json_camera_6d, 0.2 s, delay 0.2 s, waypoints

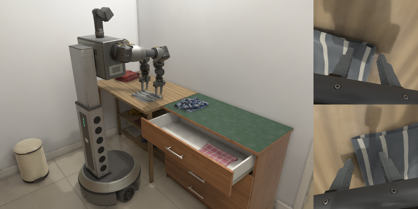R 18 -103 2286, -4 93 37, -72 23 -65, 50. L -118 -157 2412, -3 93 37, 72 -24 65, 46. Base. Camera 1670, -2 -91 -41
{"right": {"position": [0.018, -0.103, 2.286], "rotation": [0.692, 0.289, -0.661, -0.721, 0.232, -0.653], "gripper": 0.050}, "left": {"position": [-0.118, -0.157, 2.412], "rotation": [-0.692, -0.289, 0.662, 0.721, -0.239, 0.650], "gripper": 0.046}, "base": [0.000, 0.000, 0.000]}

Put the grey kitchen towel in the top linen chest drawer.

{"right": {"position": [0.015, -0.099, 2.290], "rotation": [0.686, 0.292, -0.666, -0.727, 0.231, -0.647], "gripper": 0.050}, "left": {"position": [-0.117, -0.153, 2.414], "rotation": [-0.688, -0.291, 0.665, 0.725, -0.236, 0.647], "gripper": 0.046}, "base": [0.000, 0.000, 0.000]}
